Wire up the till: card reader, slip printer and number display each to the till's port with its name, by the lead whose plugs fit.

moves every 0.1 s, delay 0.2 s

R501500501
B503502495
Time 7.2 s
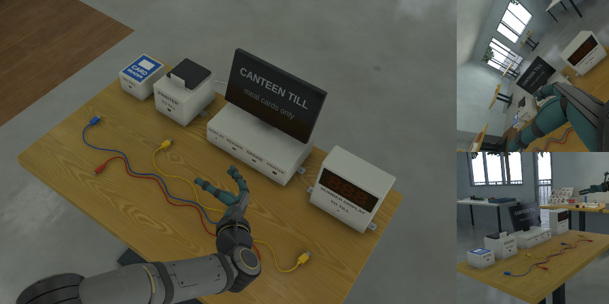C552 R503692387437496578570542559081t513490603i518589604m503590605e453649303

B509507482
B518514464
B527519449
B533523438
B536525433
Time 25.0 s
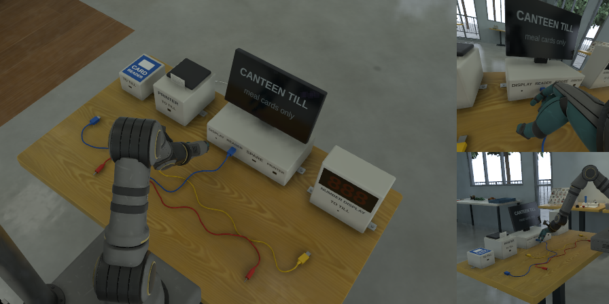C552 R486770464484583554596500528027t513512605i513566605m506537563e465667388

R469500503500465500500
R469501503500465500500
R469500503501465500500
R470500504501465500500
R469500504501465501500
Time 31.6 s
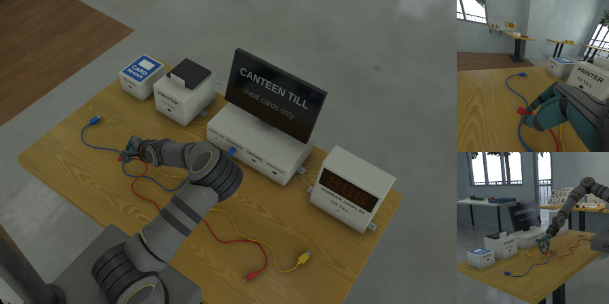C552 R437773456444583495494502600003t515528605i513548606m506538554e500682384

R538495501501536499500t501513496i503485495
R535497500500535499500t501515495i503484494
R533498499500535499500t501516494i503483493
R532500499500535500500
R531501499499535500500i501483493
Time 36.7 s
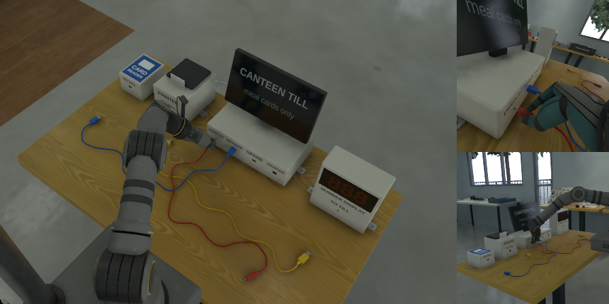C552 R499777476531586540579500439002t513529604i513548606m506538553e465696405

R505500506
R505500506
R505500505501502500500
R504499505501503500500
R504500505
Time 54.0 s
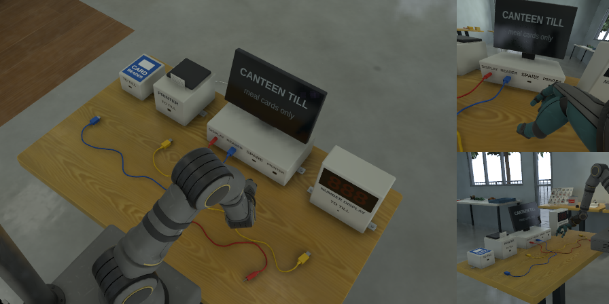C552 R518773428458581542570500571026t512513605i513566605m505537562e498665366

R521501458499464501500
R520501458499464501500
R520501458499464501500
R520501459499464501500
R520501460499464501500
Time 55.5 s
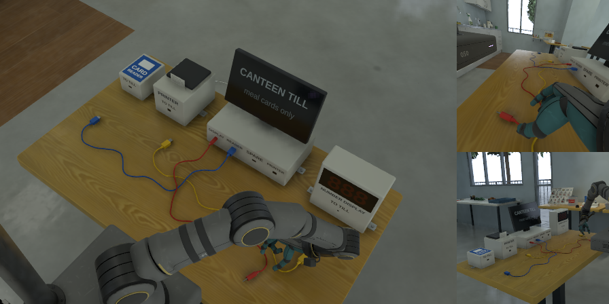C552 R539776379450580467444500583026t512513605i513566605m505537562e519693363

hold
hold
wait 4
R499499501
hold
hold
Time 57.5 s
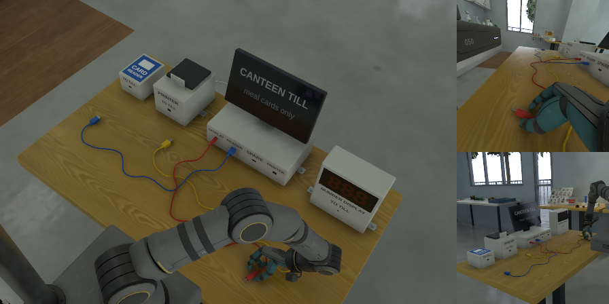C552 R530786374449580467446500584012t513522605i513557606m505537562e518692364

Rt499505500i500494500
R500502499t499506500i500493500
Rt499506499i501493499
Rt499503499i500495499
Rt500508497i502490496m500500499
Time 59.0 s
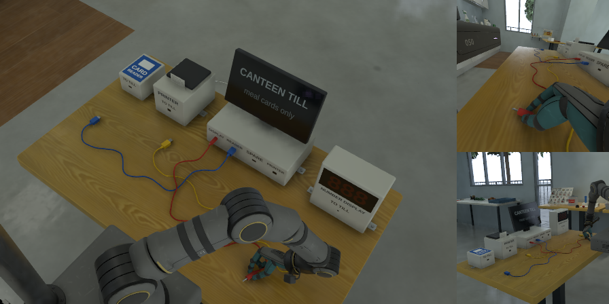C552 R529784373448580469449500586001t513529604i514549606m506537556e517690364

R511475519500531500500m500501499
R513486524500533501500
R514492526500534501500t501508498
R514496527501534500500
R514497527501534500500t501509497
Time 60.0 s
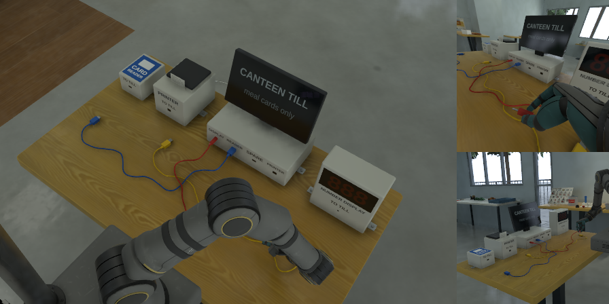C552 R538770393443580521535500594002t513529605i513549606m506538554e510673358

R518500516500534500500t501513496i502487495
R520501513500534500500t501512496i500488496
R521502511500534500500t501513495i501487495
R522503508500534500500t502514495i502485495
R523504506500534500500t502515494i503484493
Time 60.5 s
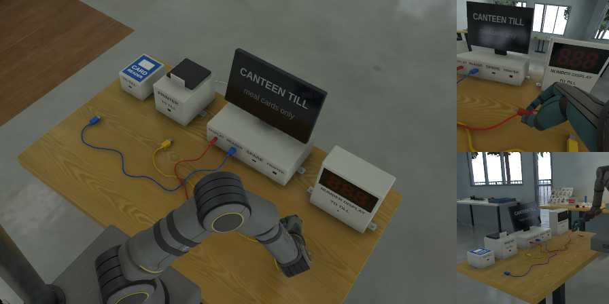C552 R546770402461580546576500565002t513529605i514549606m506538553e505668358

R525504503500534500500
R526504501500535500500
R527505498500535500500i503485494
R528506496500535499500
R530507495500534499500
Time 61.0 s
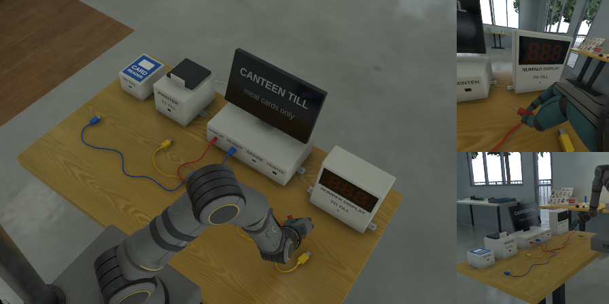C552 R557772405488580559598500520002t514529604i513548605m506538553e502667361

R530507495499534499500
R531507496500534499500
R531506498500534499500
R532506503500530499500
R532505510500525499500
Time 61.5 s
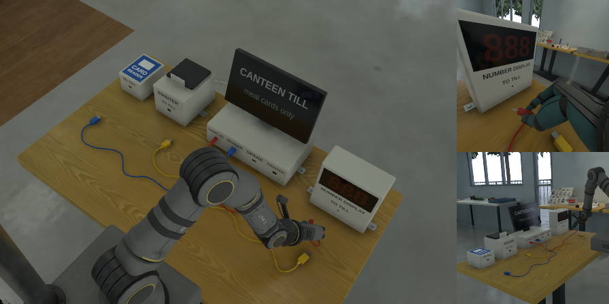C552 R571775403518580557595501469002t514529604i515549606m506538553e499671373

R527504516500516499500
R520502518500509499500
R513500514
R507500509t502511497i500488496
R504500504t502507498i499492497
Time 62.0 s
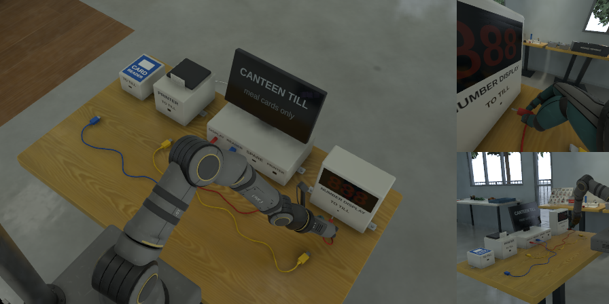C552 R583778406536580548580501440002t514529604i515549606m506538553e492683390

hold
Rm500500501
Ri501492498
R500499500
hold
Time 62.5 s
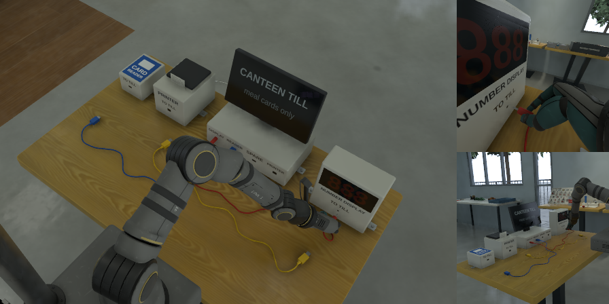C552 R585778409537580548579500439002t515529604i513549606m506538553e491686393

R501499501499499500500
R503500502499498501500
R504500504499497501500
R504500505
R504500506t499507498
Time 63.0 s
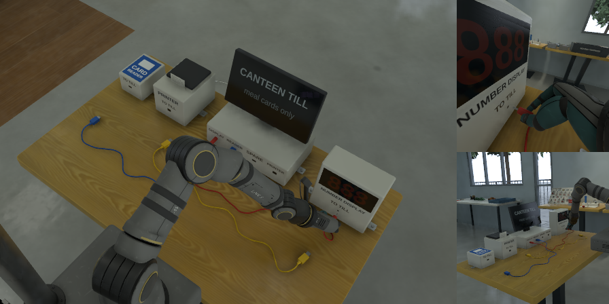C552 R585777409536580548580500440002t515529604i513549606m506538554e491686393

R503500505
R503500504
R503499503500501500500
R502499503t501508498i502490497
R502500504500501500500t502509497i502489496
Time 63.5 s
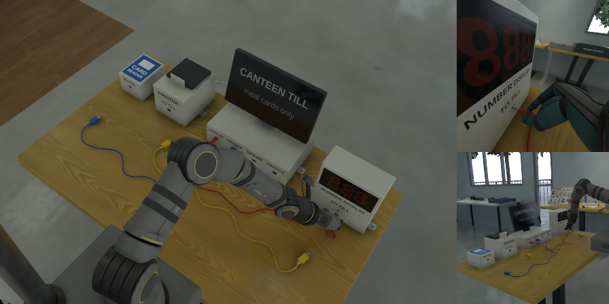C552 R586778411535581548581500441002t514529604i513549606m506538554e491688394

Rt502511497i502487495
R501500503t503513496i502486495m500500499
Rt504514495i503485494
Rt504516495i503484494
hold
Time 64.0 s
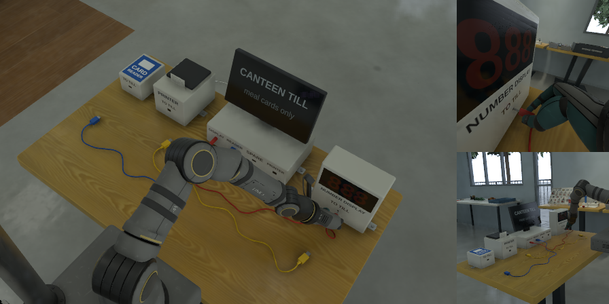C552 R587778411535581547580500440002t512529604i513548606m506538553e490689395

hold
Rt504514495i502483493
hold
R500500501
R499499499
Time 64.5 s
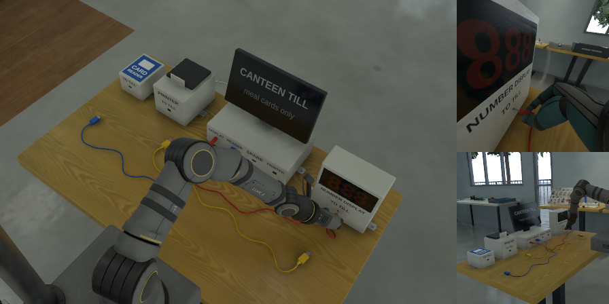C552 R587777411535581547580500440001t513530604i513549606m506538553e490689395

R498499499
hold
R500499501t502513496i502486495
R501499502t501509498i502491497
R502499503t500507498i501492497
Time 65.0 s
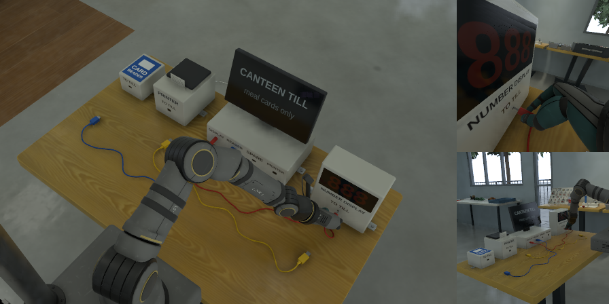C552 R586777411535581548580500440002t515529605i513548606m506538553e490688395

R503500503m500500501
hold
hold
Rt502510497i501491497
Rt503512496i502490496
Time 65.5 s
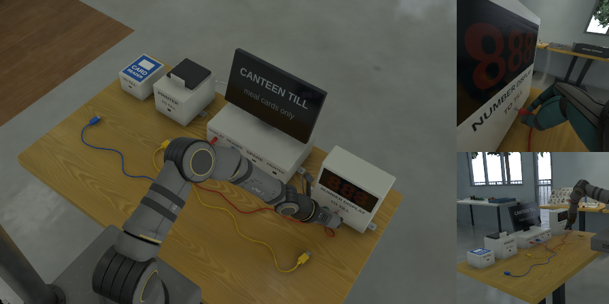C552 R587777412535581547580500440003t513528605i513548606m506538553e489689395

Rt503513496i502488496m500500499
Rt503517494i503484494
R502499502499500501500t504525489i505476488m499500500
R503499503498499501500t505529486i506472485
R504499504498501501500i506472484
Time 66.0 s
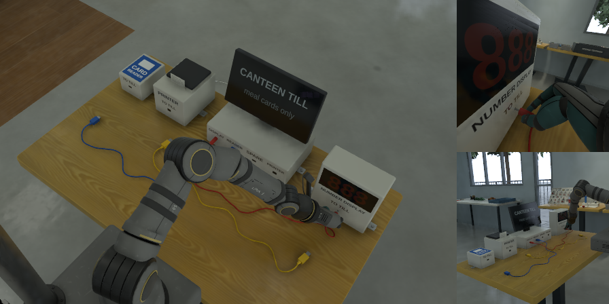C552 R587777412535581547580500440002t514529605i513548606m506538553e489690395

R504500505499503501500
R504500507m501500499
R504500508
R504500506500502500500
R503500506500502500500
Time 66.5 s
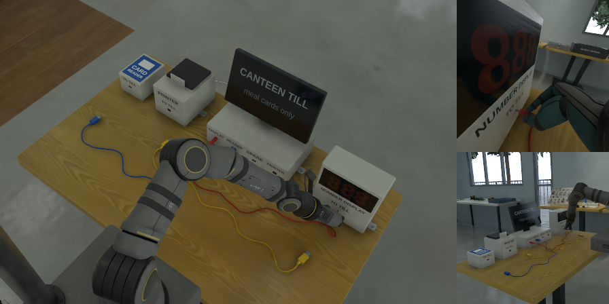C552 R588777413535582545579500439000t513530604i513548605m505538553e486694399

R503500506500502499500
Rt503523488i505475486
hold
hold
hold
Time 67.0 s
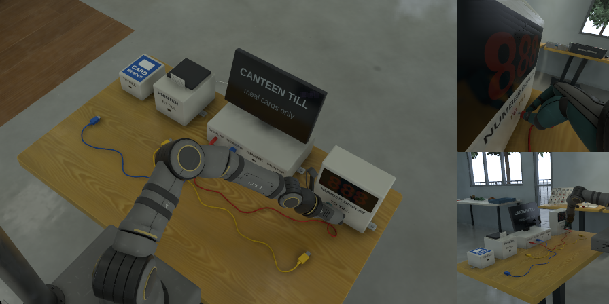C552 R588776414536582544577500437000t513534603i514545604m506538552e483698401

R500505498501496501500t504520491i504480489
R500501497502493500500t503513494i502487493m500500502
R499500497501493500500t502501499i500500499m500499504
R498500496t500492501i498510501m499499508
R495504492499498501500t499490502i496512502m499500506
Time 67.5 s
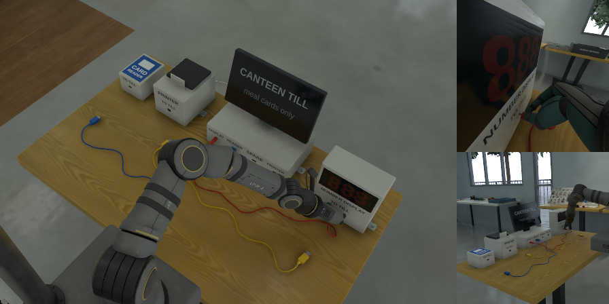C552 R589776414535581546579500439000t513534603i515543604m506538553e487694398

R492507488m500500505
R492507487t500495501
R493505490500500500500i500502500m500500502
hold
hold
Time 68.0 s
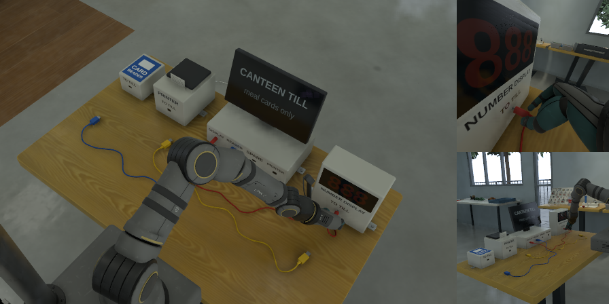C552 R586778410533582547582500442008t512525605i513554606m506537561e492687393

hold
R500500500
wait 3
R500500499
R501500499
hold
R501500499
hold
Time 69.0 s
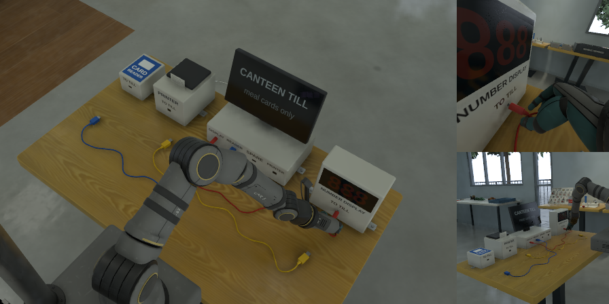C552 R585779409533582547582500442009t513524605i513554605m505537562e493686392

hold
hold
R499502499t500506500i500495500
R499504499
R499504498t500506500i501495500
R500502499t500506500i501494500
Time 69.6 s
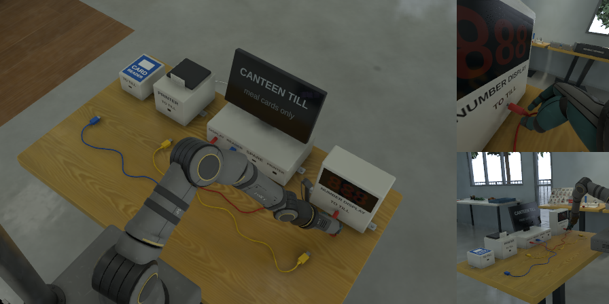C552 R585779408533582547582500442006t513526605i513552606m505537562e493686392

Rt500505500i501495500
Rt500506500i501494500
R501500501t500506499i501494499
R503500503t500507500i501494499
R504500506i500497499
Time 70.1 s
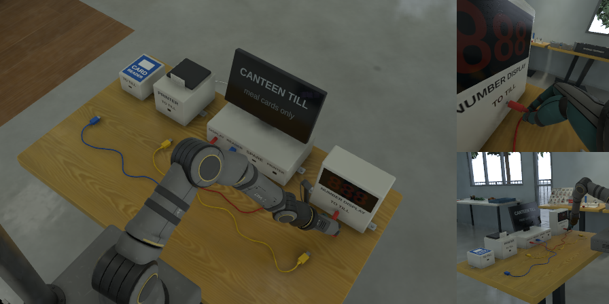C552 R585780408533582547582500442000t513533605i514546606m505537562e493686391

R505500508t501510496i501490496
R505500509t503520493i503481492m500500497
R506500510t504525490i504476489
R507499511
R507500513m500500497
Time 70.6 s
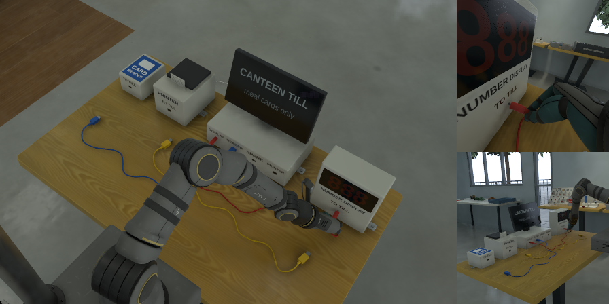C552 R586780409533582547581500442000t509535605i514543605m505537561e493688393

R508499514i504478489
R509499515m500500497
hold
hold
Rm500500498
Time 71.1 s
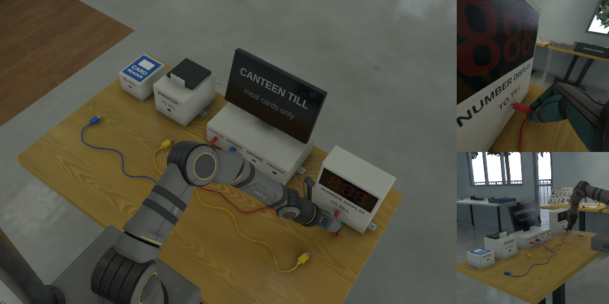C552 R587781411533583546581501441000t506538604i514542605m505537557e491692395

hold
hold
R506498511m500500498
R506498513
R506498514
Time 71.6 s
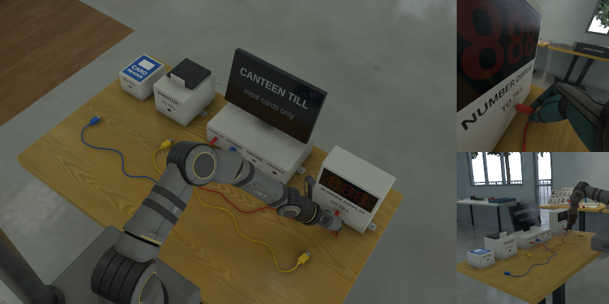C552 R588780411533582546581500441000t504539604i514544606m505538556e491692396

hold
R505499512
hold
hold
hold
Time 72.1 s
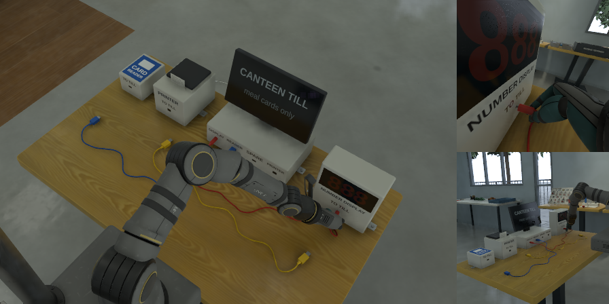C552 R588780412534582546581500441000t502539603i514544606m505538555e490694397

R503501502t512517495i504480491
R501502494t511505499i501491496m500500501
R500502493t511491501i500505499m500498504
R499501494t509487501i499511500m500499504
R497497495t507487500i498514501m500500505
R493494494t505489499i499509501
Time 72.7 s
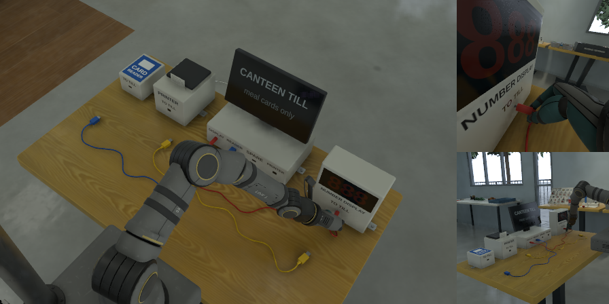C552 R588781411533582547581500442000t507536604i514542605m505538556e493691394

R492493494t502495499i500503500m500500502
R494495495t500499500
R497497497t499502501m500499501
hold
hold
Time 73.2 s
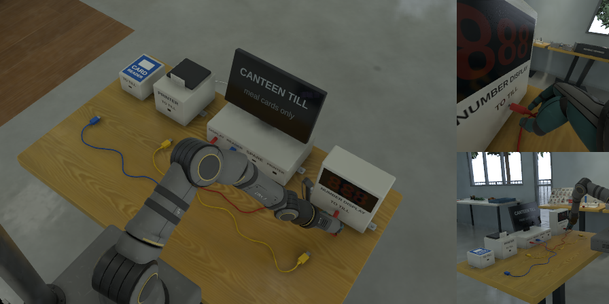C552 R586779409533582547582500442011t514522604i513554605m505537561e493686392

Rm500500501
hold
Rt500504499i500498500
R501502499t500506499i500496500
R501504497
R501504497t499504500i500496500
Rt499503500i500496500
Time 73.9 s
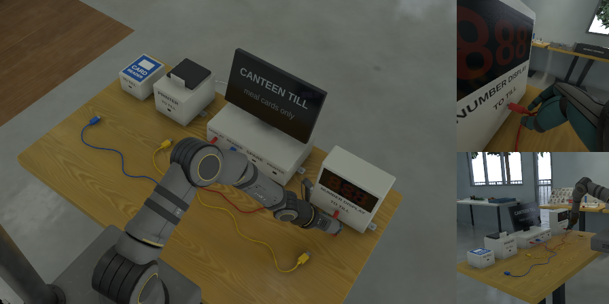C552 R585779409533582547582500442006t513527604i513553605m505537563e493686391

Ri500496500
Rt500503500i500495500
R500500502t500504500i500495500
R500500505i501495500
R502500507t500504500i501495499
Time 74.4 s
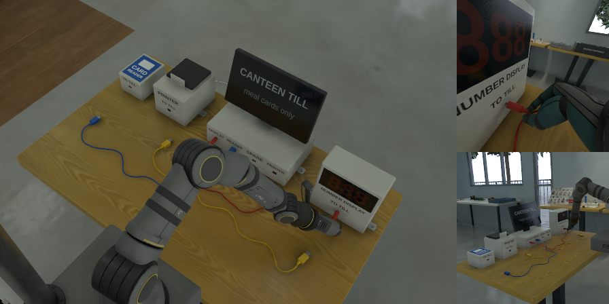C552 R585780408533582547582500442000t513531604i513547605m505537563e494686391

R504500508t500505500i501494498
R505500507t500505500i500498500
R505499508t501507500
R505499507t502507498i501494498m500500499
R506499508t503515494i503485494m500500497
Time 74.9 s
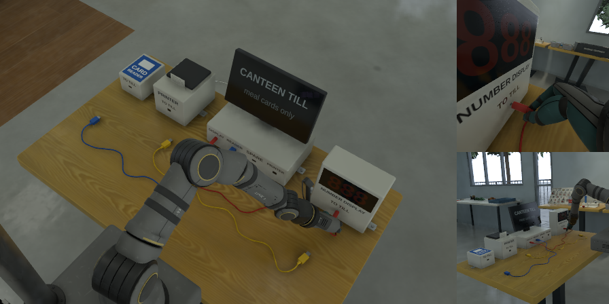C552 R586780410533582547582500442000t512534605i514544606m505537563e493688393

R508499510t504524491i504477490
R508499512t505524491i505477489m500500497
Rm500500497
R506498512
Rm500500497
